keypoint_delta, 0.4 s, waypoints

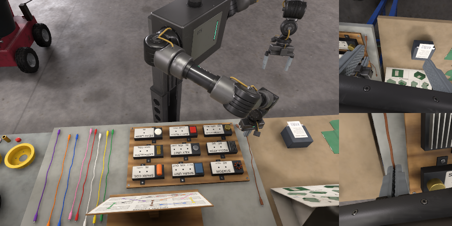R 422 951 598, 1 100 -1, -99 1 -15, 2. L 586 733 892, -4 94 -34, 99 0 -12, 110. Base. Camera 1032, 0 79 62, 100 0 0

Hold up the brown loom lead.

R501382500490500507505500494 L500500500 B500500500
